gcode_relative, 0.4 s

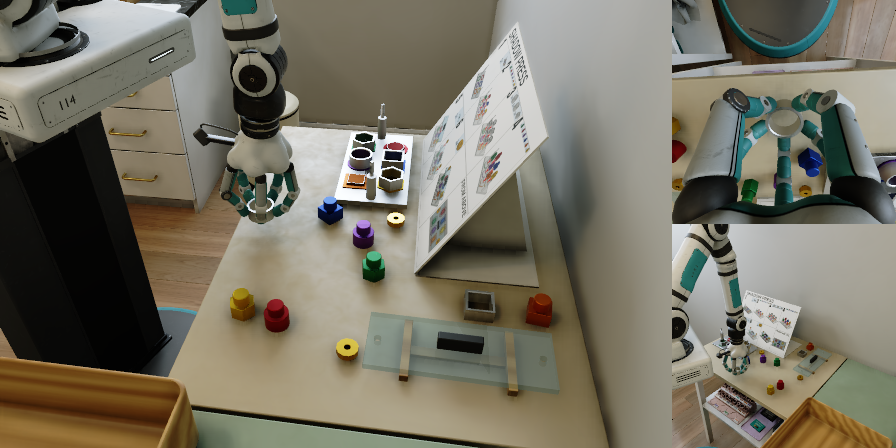R 329 134 830, -9 -2 -100, 59 81 -7, 41, tips 0 -28 146, 28 -9 146, 17 24 146, -16 23 147, -27 -9 147. Base. Camera 834 -488 1418, -39 68 -62, 87 49 -1

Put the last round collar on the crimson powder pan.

G91 G1 X18.8 Y62.1 Z23.1 A-0.2 B-0.1 C2.7 S26.2
